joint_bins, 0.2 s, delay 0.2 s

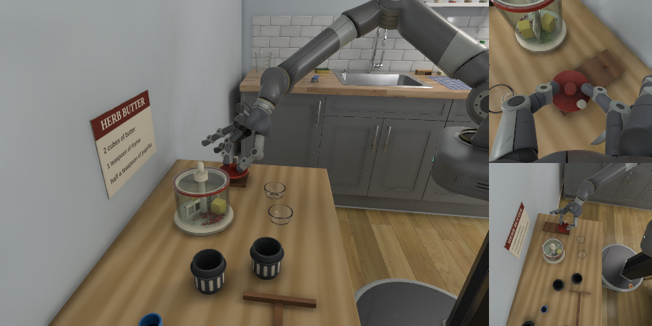R joints 28 54 52 99 -12 30 13, 666 260 62, 16 63 -76, 97 -25 0, 41, tips 0 -34 176, 30 124 157, 0 31 178, -30 125 157. Torso joints 742. Base. Camera 203 935 468, 48 -76 -45, -84 -54 0

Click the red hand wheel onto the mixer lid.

128 128 128 128 128 128 128 54 128 132 128 128 128 128 128 124 128 128 128 128 128 128 128 128
